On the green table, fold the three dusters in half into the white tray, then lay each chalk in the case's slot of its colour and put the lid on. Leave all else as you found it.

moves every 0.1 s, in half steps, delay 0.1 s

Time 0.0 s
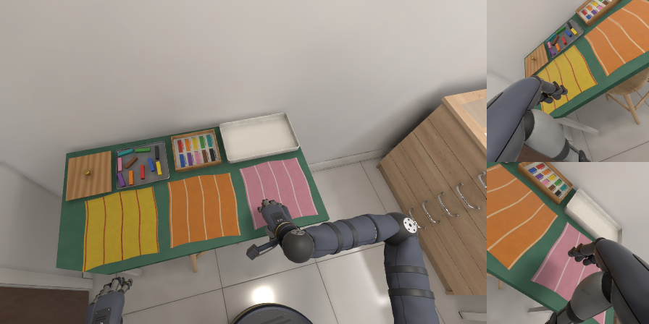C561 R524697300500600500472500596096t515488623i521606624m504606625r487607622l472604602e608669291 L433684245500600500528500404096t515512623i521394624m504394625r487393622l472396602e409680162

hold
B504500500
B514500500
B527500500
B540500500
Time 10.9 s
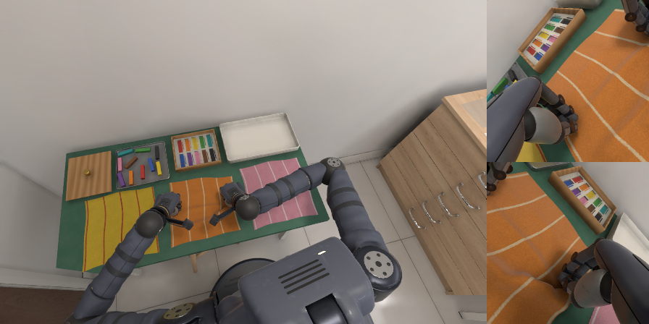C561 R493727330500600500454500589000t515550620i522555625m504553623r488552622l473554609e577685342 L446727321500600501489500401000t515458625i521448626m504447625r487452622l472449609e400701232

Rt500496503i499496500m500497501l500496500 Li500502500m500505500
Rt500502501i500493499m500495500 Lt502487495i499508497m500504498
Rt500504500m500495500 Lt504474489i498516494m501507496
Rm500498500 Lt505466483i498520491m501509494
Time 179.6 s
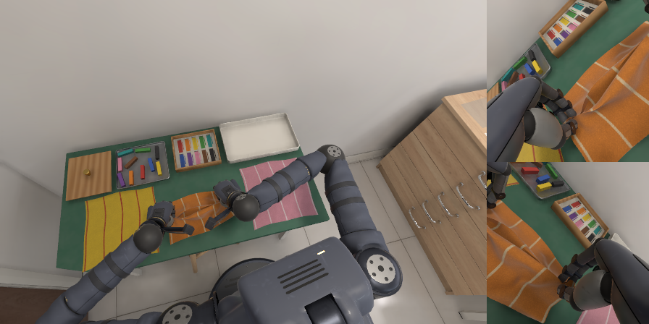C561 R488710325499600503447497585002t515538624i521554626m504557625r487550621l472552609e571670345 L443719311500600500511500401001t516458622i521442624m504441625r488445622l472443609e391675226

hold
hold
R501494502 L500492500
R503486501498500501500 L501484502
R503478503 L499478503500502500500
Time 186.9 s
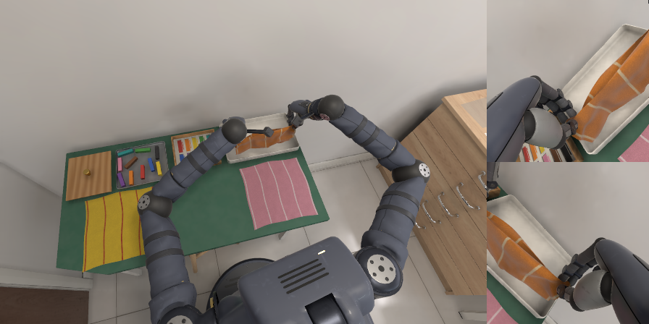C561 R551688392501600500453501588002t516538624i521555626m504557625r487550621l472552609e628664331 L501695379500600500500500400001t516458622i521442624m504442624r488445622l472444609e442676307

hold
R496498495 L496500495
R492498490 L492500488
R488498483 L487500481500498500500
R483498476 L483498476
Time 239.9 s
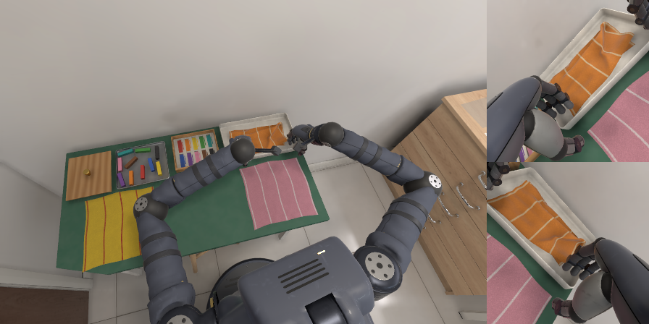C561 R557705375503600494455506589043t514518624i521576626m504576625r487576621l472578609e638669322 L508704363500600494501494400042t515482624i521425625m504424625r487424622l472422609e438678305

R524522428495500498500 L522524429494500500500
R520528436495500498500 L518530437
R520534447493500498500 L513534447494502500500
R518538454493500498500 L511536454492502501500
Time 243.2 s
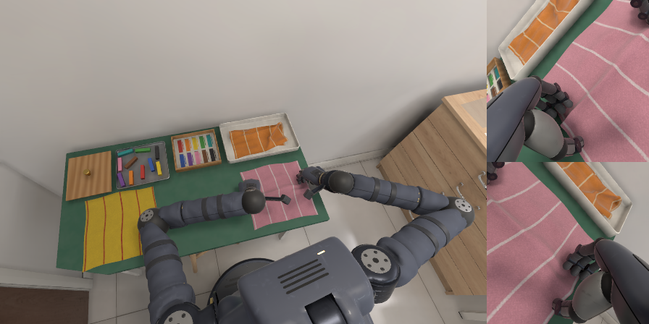C561 R567726345505599490456511589043t514518624i522576625m504576625r487576621l472578609e653669303 L516726333501599489501489401044t515482624i521422626m505424625r487424622l472422609e437693300

Ri500502501
Ri500506501 Li500498500
Rm501498501 Li500496501
Li500496501m500501501
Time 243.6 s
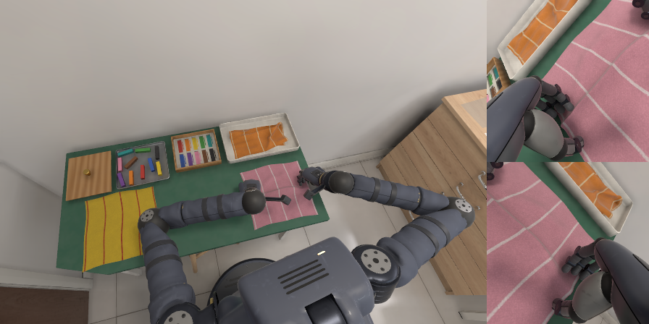C561 R567726344505599490456511589042t514518624i521573625m504578625r487576621l472578609e653669303 L516726332501599489500489401041t515482624i521429625m504423625r487424622l472422609e438694300

Ri499503500 Li500497500
Ri500501500m501497500 Li500496500
hold
Rm500497500
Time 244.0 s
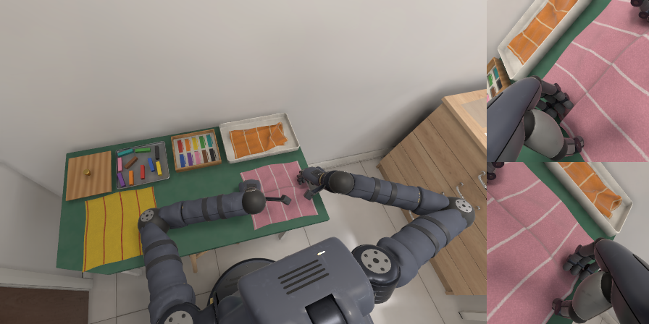C561 R567726345505599490456511589044t514518624i521576625m504577625r487576621l472578609e653669303 L516726332500599489500489401043t515482624i521424625m504423625r487424622l472422609e437693300

Li500498500
R500506494m500497500 L501506496m500502501
R501506491 L501506491i500498500
R502506489 L502506489
R503506484m500497500 L504508486i500501500m501503500
R503506484m500499500 L505508483
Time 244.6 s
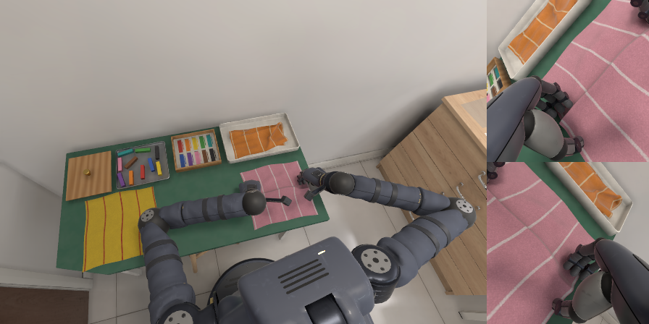C561 R567726344505599490456511589044t514518624i521579625m504575625r487576621l472578609e653669302 L516726331500599489501489401045t515482624i521422625m503421626r487424622l472422609e438694300

R503506484m500501500 L504508482m501506499
R504508486i500495500m500502500 L504508486m501507499
Ri500493500
R500506494 Lm500507499
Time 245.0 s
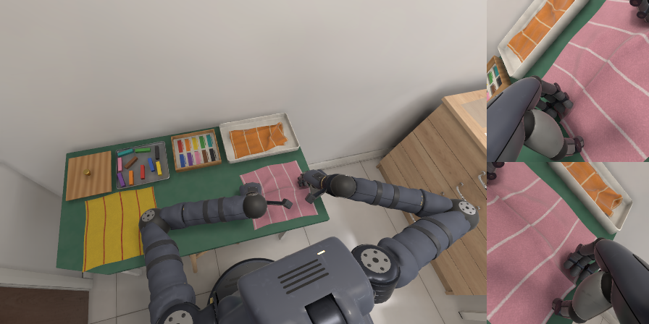C561 R568726342505599490456511589045t514518624i521581625m504575625r487576621l472578609e654669301 L516726329500599489501489401044t515482624i521424625m504422625r487424622l472422609e438694300

R500506494i500491500m500501500
Ri500491500
Ri500492500 L501506496m500500501
Li500502500m500497501
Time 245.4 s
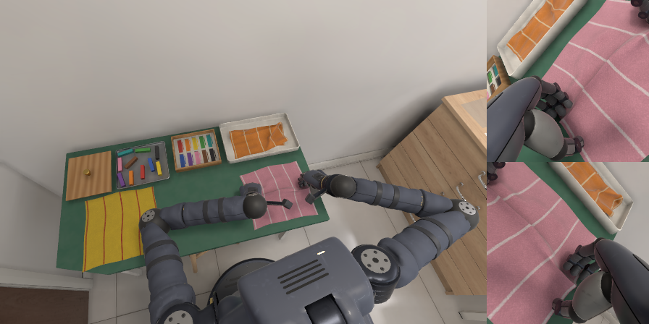C561 R568726341505599490456511589044t514518624i521577626m504576625r487576621l472578609e654669301 L517726329501599489501489401042t515482624i521423625m504428624r487424622l472422609e438694300

Ri500493499 Lm500496500
Lm500496500
R502508495e499492503 Li501503500
Re499488503 Le499492498
R501508497e499486503 L501508497m499498501e498486494
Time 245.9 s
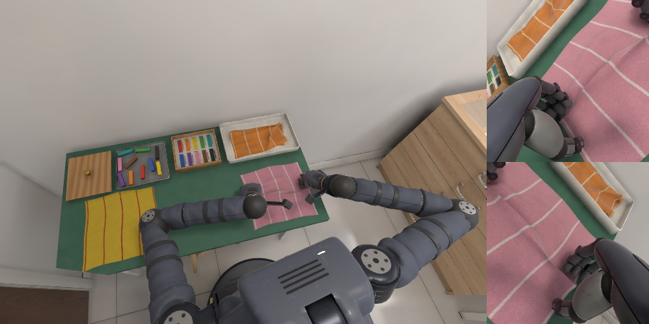C561 R568726341505599490456511589043t514518624i521575626m504576625r487576621l472578609e654668301 L517726329501599489501489401044t515482624i521422625m504424625r487424622l472422609e438694300

Ri501496499m500499500e497482503 L501508497i501504501e497486492
Ri501497499e497476503 Le499484490
Re497476503 Li500504500e498484488
Ri500501500e497476503 Le499484490
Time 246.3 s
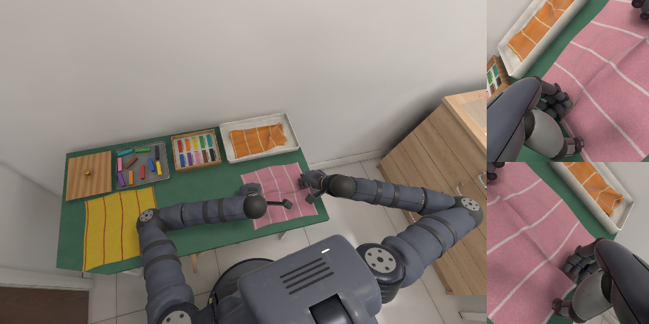C561 R568726341505599490456511589042t514518624i521572625m504576625r487576621l472578609e654664301 L517726329500599489501489401043t515482624i521423626m504424625r487424622l472422609e437690298

R501506496i499504501m499499501e497480503 L501508496e499486492
Ri499504501e497484503 Le499488492
R501504497 L501506497m501498500
Ri500502500 Lm501499500
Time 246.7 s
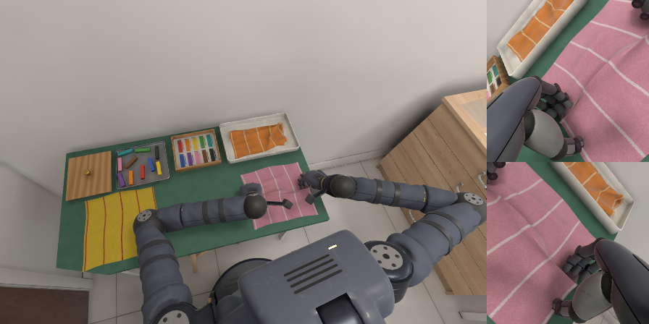C561 R568726341505599490456511589043t514518624i521574625m504577625r487576621l472578609e653659302 L517726329500599489501489401043t515482624i521424626m503424625r487424622l472422609e437686297

Rm500498501 Li500503499
Ri500502500
Rm501498501
R503506497 L501506496498500501500
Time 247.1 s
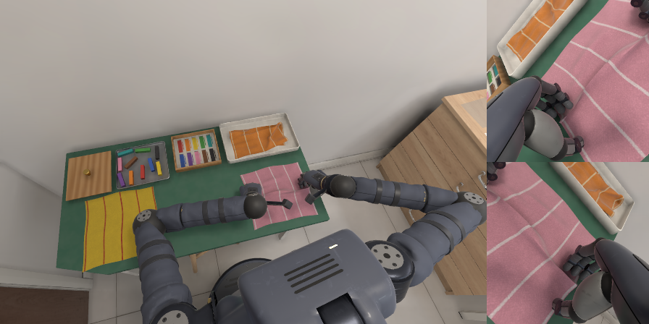C561 R568726341505599490456511589043t514518624i521576625m503576626r487576621l472578609e653659302 L517726329500599489501489401042t515482624i521426625m504423625r487424622l472422609e437686296

Li500499500
R501508497498500501500m500498500 Li500498501
R504506499501500502500i500499500 L499504503
R504506501505500502500 L498506507500500500500
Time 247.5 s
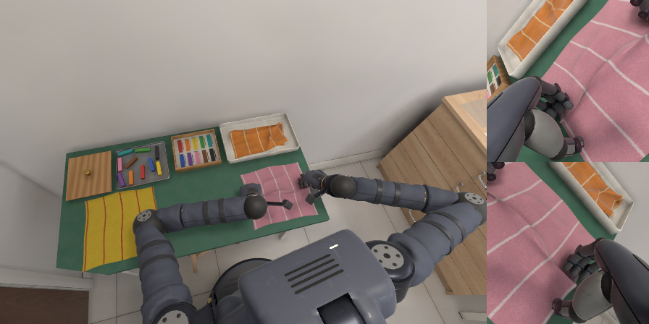C561 R568726341505599491456510589043t514518624i521576625m504576626r487576621l472578609e653658302 L517726329500599489501489401043t515482624i521426625m504423625r487424622l472422609e437686296

R504504501507500502500 L497506510503500501500i500497500m500500501
R503504501506500504500t501501500m500499500r500496500l500496500 L496506512504500501500i500495500
R501504504506500504500t501505500i500498500m500498500r500493500l500493500 L494506515i500494500
R499502504505500502500t500504500i500496500m500498500r500497500l500497500 L495504510504500501500i500494501
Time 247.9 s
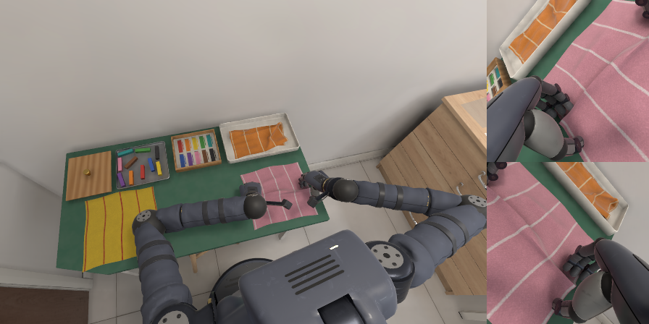C561 R568726342502600496455504589042t515518624i521575625m504574625r487574621l472576609e654658300 L516726331500600492500492400040t515482624i521427625m504427625r487424622l472422609e437686296

R498502505505502502500t500504500i500498500r500496500l500496500 L496504506506498500500i500494501m499495502
Rt500504500i500498500m500498500r500496500l500496500 L499502503508498499500t500498500i500498501m500499501r500504500l501504500
R498502505503500501500t500501500 L498502501508500499500t500495499i500502500m500501500r500507500l501507500
Rt500504499i500497500m500499500r500497500l501497500 L498502501506500500500t500496500i500505500m500502500r500503500l500503500
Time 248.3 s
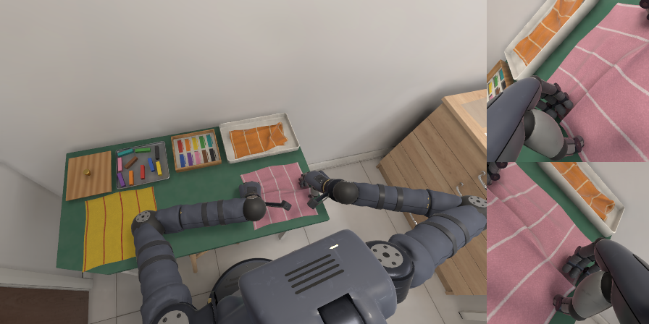C561 R568727342500600499456501590033t515523624i521572625m504571625r487568621l472570609e654658299 L516726332500600497501497400042t515481624i521423626m504426626r487426622l472424609e436687296

R499500503t500504499i500497500m500499500r500498500l501497500 L499502503504500501500t500496500i500503500r500504500l500504500
R498500505 L501502504t500497500i500502500m500502500r500503500
Rt500503500i500498500m500499500r500498500 L502500506t500499500i500502500m500501500r500504500l500504500
R499500503l500499500 L500500506t500497500i500504500m500501500r500504500l500503500
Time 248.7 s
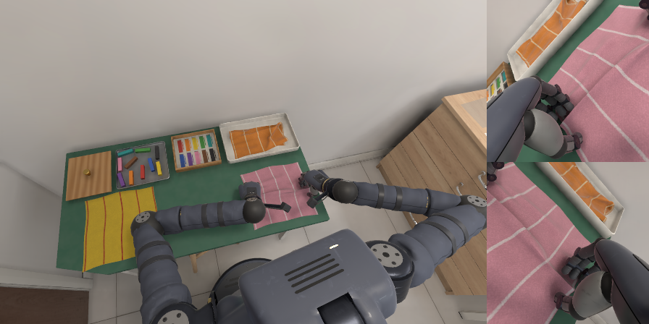C561 R567727343500600500456500590027t515526624i521569625m505569625r487566621l473567609e654658300 L516727332500600500501500400033t515477624i521428626m504429625r487431622l473429609e436687295

R499500503t500502500i500499500m500499500 L499500504t500497500m500501500l500503500
R497500503t500502500i500498500m500498500r500498500l500498500 L499500504t500496499i500503499m500501500r500502500
L499500504t500497499i500503499m500502500r500502500l500503500
Rt500502500i500498500r500498500l500498500 L499500504t500497500m500502500r500502500
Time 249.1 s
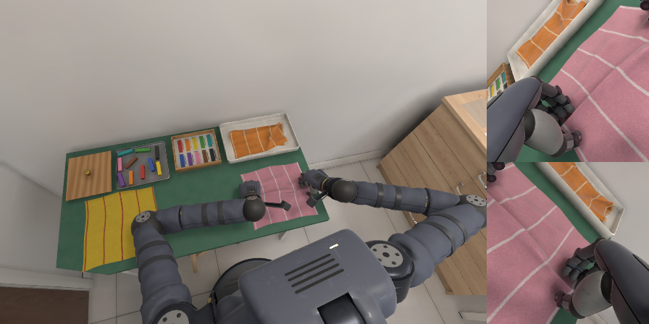C561 R567727344500600500456500590023t515529624i521567625m505567625r487564621l473566609e654658300 L516727333500600500501500400027t515473624i521432625m504431625r487435622l472433610e436687296

Rm500498500r500498500l500498500
Rt500502500i500498500 Lt500499500i500501500r500501500
Li500499500
Rt500502500i500498500m499498500r500499500l500499500 Lt500498499i500501500m500501500r500501500l500501500
R500502500497500499500r500498500l500498500 Lt500501500i500498500m500499500
